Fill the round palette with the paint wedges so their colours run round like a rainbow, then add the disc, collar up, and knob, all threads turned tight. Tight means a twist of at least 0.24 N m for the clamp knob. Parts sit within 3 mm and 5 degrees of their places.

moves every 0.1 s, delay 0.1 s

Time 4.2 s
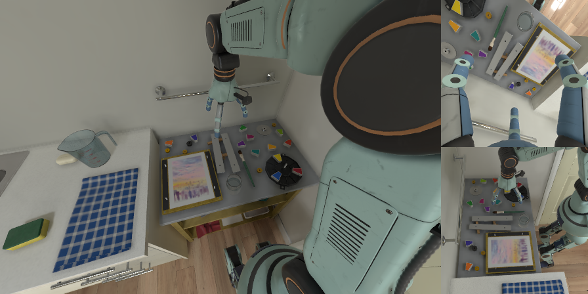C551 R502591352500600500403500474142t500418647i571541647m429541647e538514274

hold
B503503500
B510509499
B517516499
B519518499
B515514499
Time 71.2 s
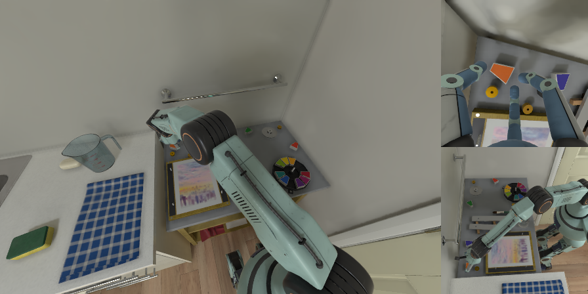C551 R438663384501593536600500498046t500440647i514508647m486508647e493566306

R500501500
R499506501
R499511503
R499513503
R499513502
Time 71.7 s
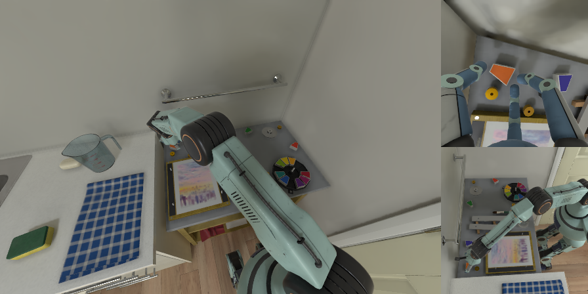C551 R438665384501593536600500498042t500440647i512507647m489507647e492568306

R500510501
R500508500
R500505500
R500503500
hold
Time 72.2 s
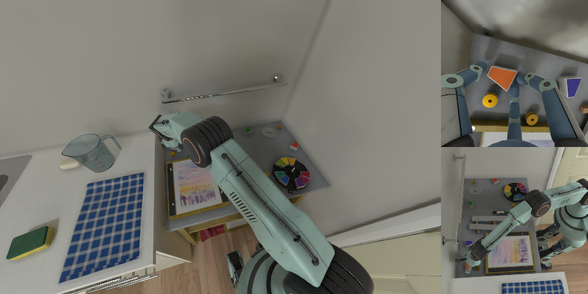C551 R438671385501593536600500498042t500440647i512507647m489507647e492572307

hold
hold
Rt500509500
hold
Rt500509500
Rt500509500
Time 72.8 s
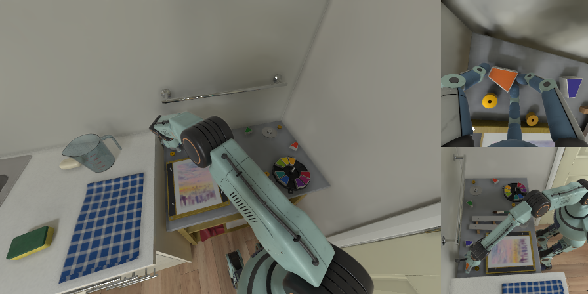C551 R438671385501593536600500498037t500447647i512507647m489507647e492572307

Rt500509499
Rt500509499m499499500
Rt500510499
Rt500510499i500497500m499496499
Ri500495500
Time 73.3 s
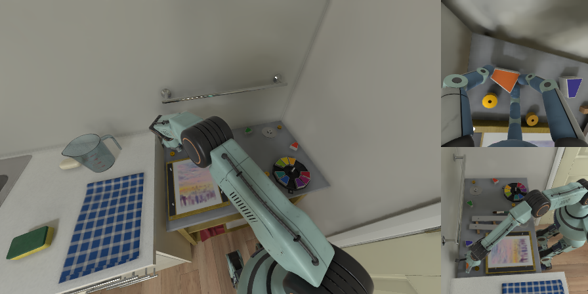C551 R438671385501593536600500498035t500453647i512509647m488509647e492572307

Rm501495498
Ri499494499m502494498
hold
R500499500
R500492500
R503483500
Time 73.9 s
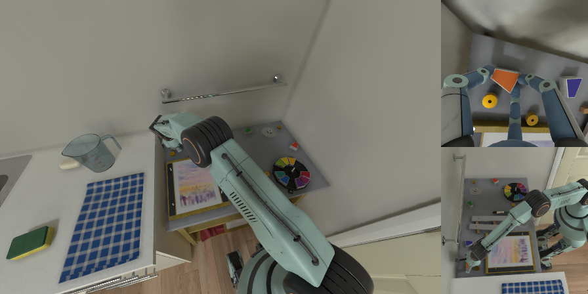C551 R438670385501593536600500498034t500453647i511508647m488509647e492572307

R516475500
R531473501
R547481501
R556492501
R561497501500500499500
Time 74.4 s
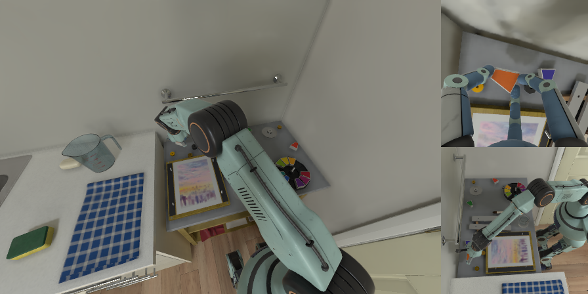C551 R447660385500593536600500498034t500453647i511508647m488509647e499558306

R560499501
R561500501
R560500501
R561500501500500499500
R561500501
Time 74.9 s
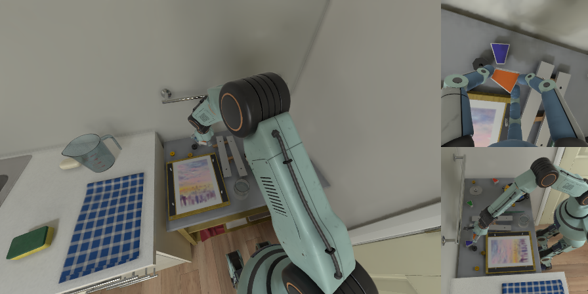C551 R483659386501593536600500499034t500453647i511508647m488509647e516544306

R561500501
R559500501
R560500501500500499500
R559500501
R561500501
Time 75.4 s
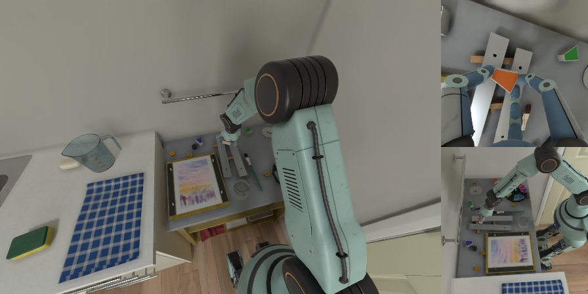C551 R516659386501593537600499499034t500453647i511508647m488509647e532537306

R561501501500500499500
R559503502
R556507501
R538514501500499499500
R520520500
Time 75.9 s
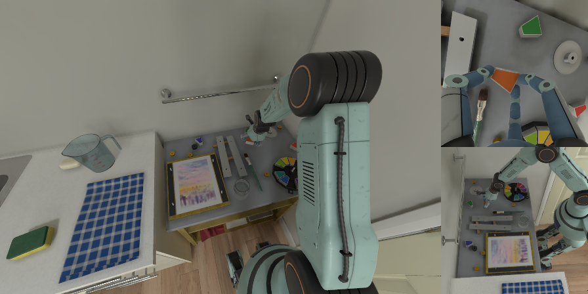C551 R548661387502593537600499499034t500453647i511508647m488509647e546536308

R507516500
R502509500
R500504500
hold
hold
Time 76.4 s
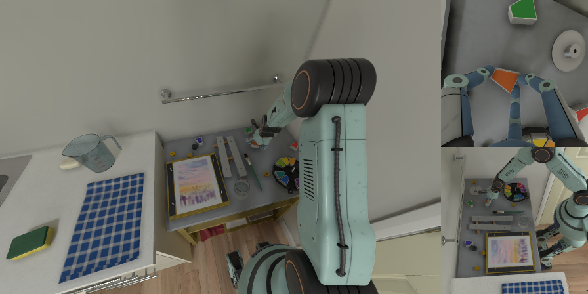C551 R553667387502593537600498500034t500453647i511508647m488509647e549540311

hold
R500500500
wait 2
R500503500502501499500
R500506499504501498500
R499507499504500499500
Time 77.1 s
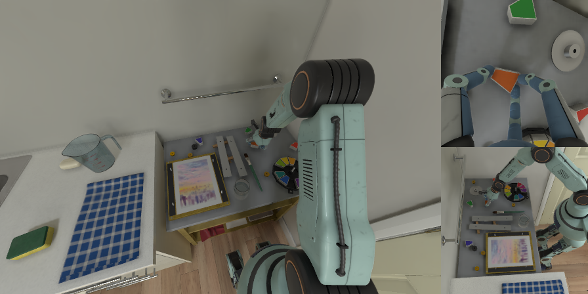C551 R553668387503592539600497499034t500453647i511508647m488509647e549540312

R499506499503499500500
R500504500
R500503500
hold
hold
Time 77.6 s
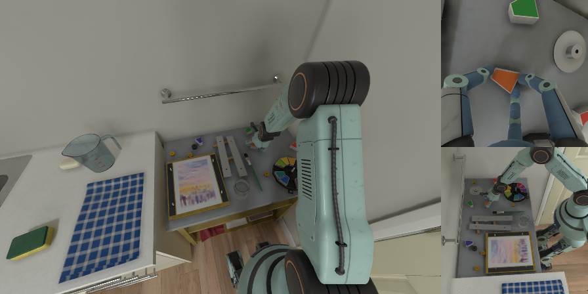C551 R553671387503591542600496500034t500453647i512508647m488509647e548541313

Rt500492500
hold
Rt500492500
Rt500492499i499497499m501498499
Rt500492499
Rt500495500
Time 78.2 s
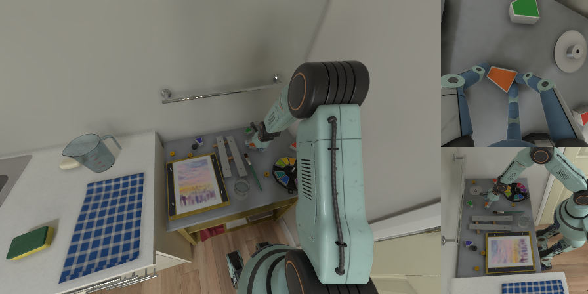C551 R553671387503591542600496500037t500443647i511503646m489504645e548541313

hold
Rt500501501
hold
Rt500501500
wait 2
R502500500497501500500
R501500501492501500500
